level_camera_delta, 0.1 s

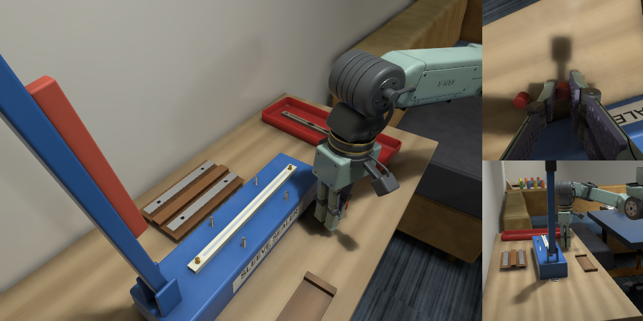R 153 427 372, -1 100 -1, -86 -1 -52, 16. Base. Camera 461, -1 63 77, 100 2 0

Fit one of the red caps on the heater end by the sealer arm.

R496457498500493500493 B500500500
